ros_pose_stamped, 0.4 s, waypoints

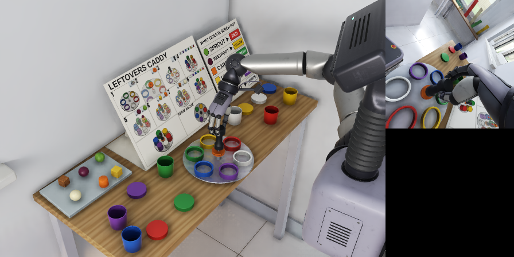R 490 -247 128, 0 0 -100, 9 100 0, 30, tips 12 19 104, 20 61 105, 6 62 105, -9 36 47. Base. Camera -5 694 950, 42 -67 -61, -85 -53 0
pose: {position: {x: 0.4900, y: -0.2470, z: 0.1275}, orientation: {x: -0.046, y: -0.999, z: 0.000, w: 0.001}}
gripper: {position: 0.0300}
thumb: {thumb_x: 0.0119, thumb_y: 0.0186, thumb_z: 0.1043}
index: {index_x: 0.0203, index_y: 0.0606, index_z: 0.1050}
middle: {middle_x: 0.0055, middle_y: 0.0619, middle_z: 0.1051}
ring: {ring_x: -0.0086, ring_y: 0.0358, ring_z: 0.0472}
base: {forward: 0.0000, left: 0.0000, turn_left: 0.000}

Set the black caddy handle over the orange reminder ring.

pose: {position: {x: 0.4892, y: -0.2458, z: 0.1206}, orientation: {x: -0.209, y: -0.978, z: 0.000, w: 0.002}}
gripper: {position: 0.0152}
thumb: {thumb_x: 0.0179, thumb_y: 0.0516, thumb_z: 0.0913}
index: {index_x: 0.0180, index_y: 0.0436, index_z: 0.1001}
middle: {middle_x: 0.0042, middle_y: 0.0442, middle_z: 0.0983}
ring: {ring_x: -0.0086, ring_y: 0.0358, ring_z: 0.0471}
base: {forward: 0.0000, left: -0.0001, turn_left: 0.000}
